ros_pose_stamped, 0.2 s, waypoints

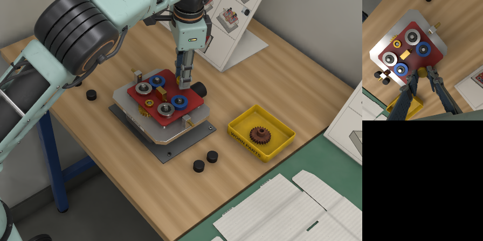R 578 99 116, 1 1 -100, 35 94 1, 26. Base. Camera 56 -583 939, 40 52 -75, 83 -56 6
pose: {position: {x: 0.5782, y: 0.0988, z: 0.1162}, orientation: {x: 0.176, y: 0.984, z: 0.006, w: 0.003}}
gripper: {position: 0.0263}
base: {forward: 0.0000, left: 0.0000, turn_left: 0.000}

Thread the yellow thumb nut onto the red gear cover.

pose: {position: {x: 0.5773, y: 0.0977, z: 0.1145}, orientation: {x: 0.326, y: 0.945, z: 0.007, w: 0.003}}
gripper: {position: 0.0153}
base: {forward: -0.0002, left: -0.0002, turn_left: 0.000}
